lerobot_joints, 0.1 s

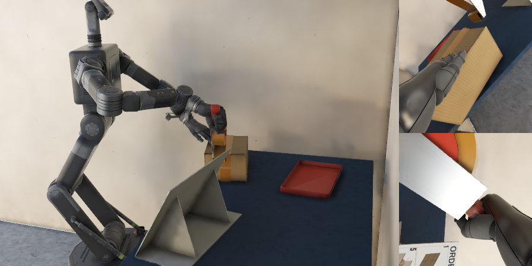R joints 65 62 -73 97 16 -63 17, 582 -460 1046, 28 -75 -60, 95 30 6, 0, tips 38 65 101, 21 41 66, 5 40 65, -10 36 62, -23 34 59. L joints 51 14 -81 89 19 -53 49, 472 -90 860, 13 -9 -99, -80 57 -16, 30, tips 56 -104 74, 27 -143 97, 8 -154 101, -17 -145 98, -40 -123 85. Torso joints 377. Base. Camera 609 -2193 1592, -6 95 -30, 100 5 -4
{"right_j1.pos": 65.3, "right_j2.pos": 62.1, "right_j3.pos": -72.6, "right_j4.pos": 97.1, "right_j5.pos": 16.2, "right_j6.pos": -62.9, "right_j7.pos": 17.0, "right_grip.pos": 0, "right_thumb_x.pos": 37.9, "right_thumb_y.pos": 65.2, "right_thumb_z.pos": 101.4, "right_index_x.pos": 20.6, "right_index_y.pos": 41.4, "right_index_z.pos": 65.7, "right_middle_x.pos": 5.4, "right_middle_y.pos": 40.1, "right_middle_z.pos": 64.8, "right_ring_x.pos": -9.7, "right_ring_y.pos": 35.7, "right_ring_z.pos": 61.5, "right_little_x.pos": -22.6, "right_little_y.pos": 33.8, "right_little_z.pos": 59.0, "left_j1.pos": 51.3, "left_j2.pos": 14.1, "left_j3.pos": -80.8, "left_j4.pos": 89.2, "left_j5.pos": 19.3, "left_j6.pos": -53.3, "left_j7.pos": 48.9, "left_grip.pos": 31, "left_thumb_x.pos": 55.7, "left_thumb_y.pos": -103.7, "left_thumb_z.pos": 74.2, "left_index_x.pos": 27.0, "left_index_y.pos": -143.4, "left_index_z.pos": 97.1, "left_middle_x.pos": 8.2, "left_middle_y.pos": -154.1, "left_middle_z.pos": 101.2, "left_ring_x.pos": -17.1, "left_ring_y.pos": -144.8, "left_ring_z.pos": 97.7, "left_little_x.pos": -39.8, "left_little_y.pos": -122.7, "left_little_z.pos": 84.9, "t1.pos": 377.4, "forward.pos": 0.0, "left.pos": 0.0, "turn_left.pos": 0.0}

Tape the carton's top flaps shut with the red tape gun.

{"right_j1.pos": 71.7, "right_j2.pos": 65.9, "right_j3.pos": -69.8, "right_j4.pos": 97.7, "right_j5.pos": 27.5, "right_j6.pos": -62.7, "right_j7.pos": 10.2, "right_grip.pos": 0, "right_thumb_x.pos": 34.0, "right_thumb_y.pos": 72.3, "right_thumb_z.pos": 98.3, "right_index_x.pos": 21.1, "right_index_y.pos": 45.2, "right_index_z.pos": 52.9, "right_middle_x.pos": 6.1, "right_middle_y.pos": 46.1, "right_middle_z.pos": 56.8, "right_ring_x.pos": -10.6, "right_ring_y.pos": 40.8, "right_ring_z.pos": 49.7, "right_little_x.pos": -22.8, "right_little_y.pos": 39.1, "right_little_z.pos": 44.2, "left_j1.pos": 52.3, "left_j2.pos": 13.3, "left_j3.pos": -81.8, "left_j4.pos": 87.4, "left_j5.pos": 23.4, "left_j6.pos": -53.6, "left_j7.pos": 46.5, "left_grip.pos": 15, "left_thumb_x.pos": 55.7, "left_thumb_y.pos": -103.6, "left_thumb_z.pos": 74.3, "left_index_x.pos": 26.9, "left_index_y.pos": -143.3, "left_index_z.pos": 97.3, "left_middle_x.pos": 16.8, "left_middle_y.pos": -141.2, "left_middle_z.pos": 113.2, "left_ring_x.pos": -17.5, "left_ring_y.pos": -144.7, "left_ring_z.pos": 97.0, "left_little_x.pos": -39.9, "left_little_y.pos": -122.7, "left_little_z.pos": 85.0, "t1.pos": 377.5, "forward.pos": 0.0, "left.pos": 0.0, "turn_left.pos": 0.0}
